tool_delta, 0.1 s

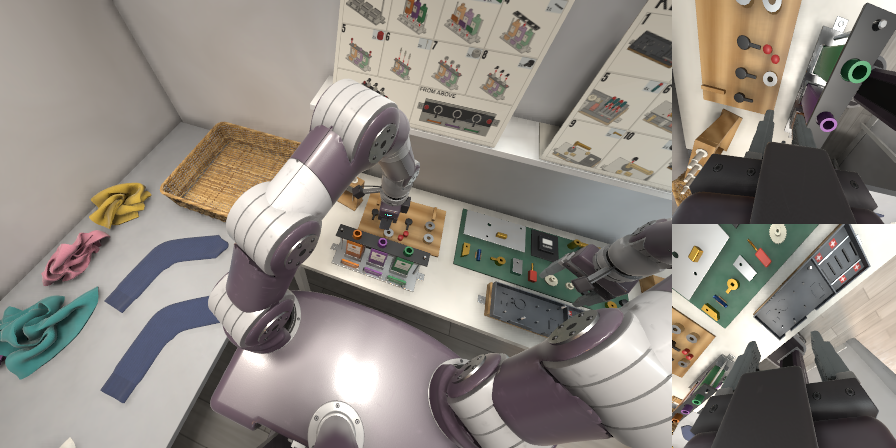R 523 612 194, 0 100 1, 59 1 -80, 74. L 143 669 408, 1 100 3, -26 3 -96, 29. Base. Camera 827, 0 86 51, 100 0 0

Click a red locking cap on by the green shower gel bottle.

R500500500500500500500 L527485542499499479500 B500500500
